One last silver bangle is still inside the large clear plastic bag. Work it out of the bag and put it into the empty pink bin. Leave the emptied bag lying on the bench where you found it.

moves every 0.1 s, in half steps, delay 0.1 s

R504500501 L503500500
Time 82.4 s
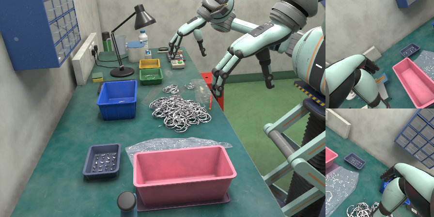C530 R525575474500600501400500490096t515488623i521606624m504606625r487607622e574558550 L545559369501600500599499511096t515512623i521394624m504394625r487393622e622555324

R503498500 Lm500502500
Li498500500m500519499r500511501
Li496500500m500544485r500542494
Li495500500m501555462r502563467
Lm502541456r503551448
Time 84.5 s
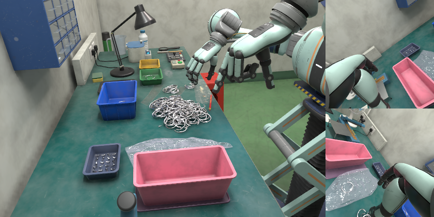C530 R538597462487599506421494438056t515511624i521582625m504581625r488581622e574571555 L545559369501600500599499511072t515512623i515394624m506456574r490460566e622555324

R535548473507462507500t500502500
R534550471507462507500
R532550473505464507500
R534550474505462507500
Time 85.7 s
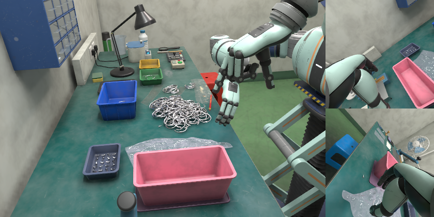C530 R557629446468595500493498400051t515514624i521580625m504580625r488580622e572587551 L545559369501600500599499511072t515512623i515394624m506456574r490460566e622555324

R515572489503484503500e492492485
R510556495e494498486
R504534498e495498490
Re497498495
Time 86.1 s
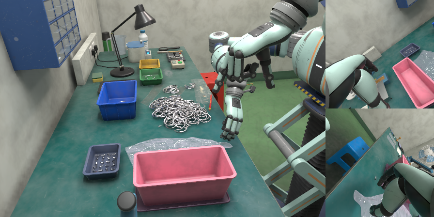C530 R560643443466594499505500400051t515514624i521580625m504580625r488580622e571583549 L545559369500600500599500511072t515512623i515394624m506456574r490460566e622555324

R503502500
hold
hold
hold
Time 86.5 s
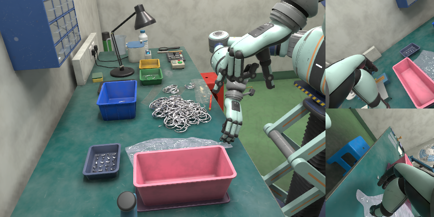C530 R560645443466594499505500400051t515514624i521580625m504580625r488580622e570583548 L545559369501600500599499511072t515512623i515394624m506456574r490460566e622555324

hold
R506498500
hold
R506498500
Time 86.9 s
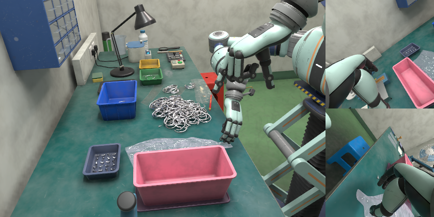C530 R560645443466594499505500400051t515514624i521580625m504580625r488580622e570583548 L545559369501600500599499511072t515512623i515394624m506456574r490460566e622555324

hold
hold
R509512502i500499500m500499500r500499500e499498499
R513524506t500504500i500496500m500496500r500496500e497490495
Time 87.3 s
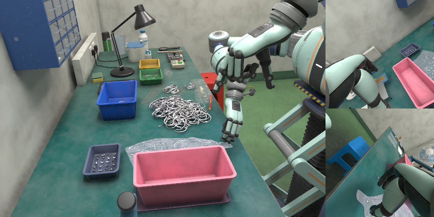C530 R560645443466594499505500400051t515514624i521580625m504580625r488580622e570583548 L545559369501600500599499511072t515512623i515394624m506456574r490460566e622555324

R513540506t500509499i500495499m500497499e495496493 Le481508510
R509550505500500500500t500501500i500499500m500499500r500499500e495506490
R503542503t500501500i500500501m500499500r500499500e495504488
R504536501t501511498i500493499m500496499e494500486
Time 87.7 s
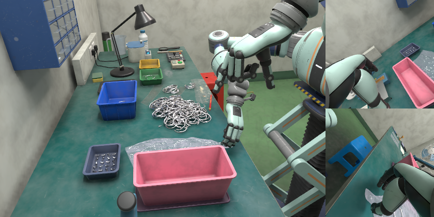C530 R561653444466594498505500400041t515520624i521576625m504577625r488577622e570583548 L545559369500600500599500511072t515512623i515394624m506456574r490460566e621556324

R503520500t500500501i500499500m500499500e493494483
Rt500498500
R503506503m500501501
Rt500504500i501498501m500497501r500496500
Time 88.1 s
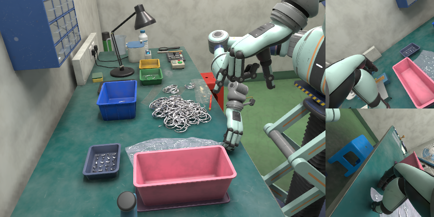C530 R562657444466594498505499400040t515520624i520574625m504576625r488576622e569582546 L545559368500600500599500511072t515512623i515394624m506456574r490460566e621556324

Rt500504500i501497500m500495500r500495500
R503508503t500504500i501496500m500495500r500495500
Rt500504500i501495500m500494500r500495500
Rm500495500r500495500
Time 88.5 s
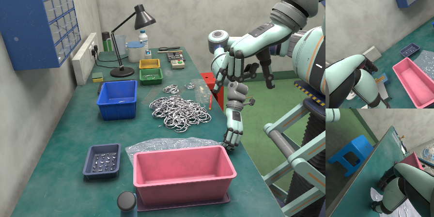C530 R562657444466594497505499400034t515523624i520573625m504571625r488572622e569582546 L545559369501600500599499511072t515512623i515394624m506456574r490460566e621556324

Rt500504500m500494500r500495500
Rt500504500i501495500m500494500r500495500
Rt500504500i500494500m500494500r500495500
Rt500504500m500494500r500495500
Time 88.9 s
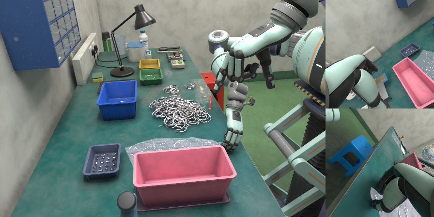C530 R562657444466594497505499400024t515529624i521573626m504563626r488565622e569582546 L545559369501600500599499511072t515512623i515394624m506456574r490460566e621556324

Rt499504500i501493500m500494500r500495500
Rt499504500i501492499m500494499r500495500
Rt500505500m500493499r500495500
R502510504t500505500i501491499m500493499r500495500
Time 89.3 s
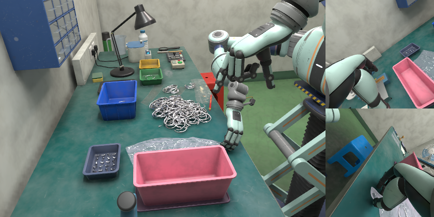C530 R562656444466594497505498400018t515531625i520572626m504558626r488559622e569582546 L545559369501600500599499511072t515512623i515394624m506456574r490460566e621556324

Rt500506500r500495500
Rt500507499m500494499r500494500
Rt500507499i500491499m500494499r500494500
Rt500508499m500494499r500494499
